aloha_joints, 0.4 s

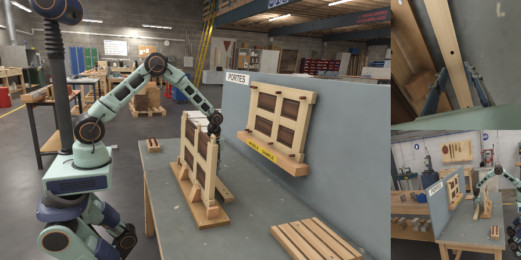R joints -12 43 -15 94 14 45 81, 567 16 38, 0 0 -100, 100 0 0, 47. Torso joints 324. Base. Camera 163 -910 564, 30 91 -30, 95 -30 4
[-0.211, 0.748, -0.254, 1.633, 0.244, 0.788, 1.419, 0.34, 0.324, 0.000, 0.000, 0.000]

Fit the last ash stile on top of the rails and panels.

[-0.212, 0.743, -0.256, 1.634, 0.243, 0.792, 1.419, 0.25, 0.324, 0.000, 0.000, 0.000]
